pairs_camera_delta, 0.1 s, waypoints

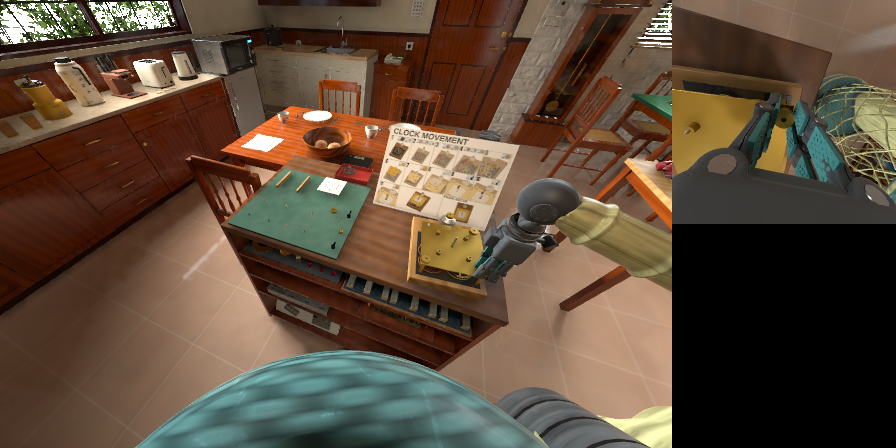R 394 121 584, 0 70 71, -42 64 -64, 20. Base. Camera 607, 0 -70 -71

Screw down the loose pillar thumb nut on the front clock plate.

position x=+0 y=-1 z=+0 rotation rx=+0.0 ry=+26.0 rz=+26.5 grip=-8 | base forward=+0 left=+0 turn_left=+0.0
